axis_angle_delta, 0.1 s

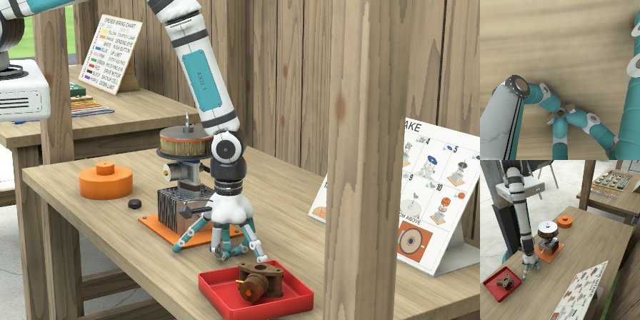R 507 -232 739, -1 0 -100, 74 68 0, 13, tips 0 -13 132, 109 -35 132, 9 12 132, -9 12 132, -110 -36 132. Base. Camera 31 -1671 1395, 32 91 -28, 94 -33 0

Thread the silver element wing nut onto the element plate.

position: 0.0 0.0 1.6; gripper: 0.0; thumb: 0.0 0.4 -0.3; index: -0.6 0.2 0.5; middle: -0.1 -0.2 -0.2; ring: 0.2 -0.2 -0.2; little: 0.6 0.2 0.5
base: 0.0 0.0 0.0
